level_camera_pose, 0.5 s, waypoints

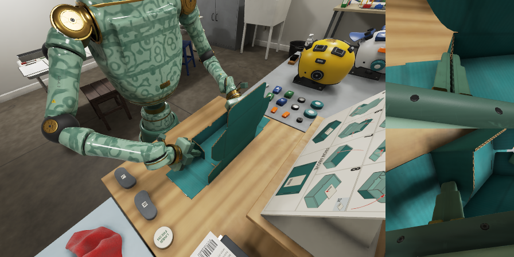R -23 549 433, 58 64 51, 45 -77 45, 0. L 208 528 580, 37 39 -84, -91 -2 -41, 2. Base. Camera 591, -5 69 72, 100 7 0
R494637358558564551545423545000 L552632395537539416409498459002 B500500500

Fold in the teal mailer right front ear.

R500637373558564550545423545000 L552633395537538415408500460000
